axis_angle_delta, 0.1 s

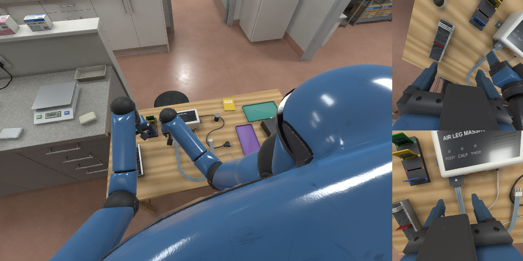R 545 -177 107, 20 -7 -98, -35 -94 0, 66. L 531 -22 220, 0 0 -100, 0 -100 0, 94. Camera 88 -37 891, 44 -28 -85, -54 -84 0

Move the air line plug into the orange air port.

right position: 0.7 -0.3 -0.8
left position: 0.0 0.0 0.0
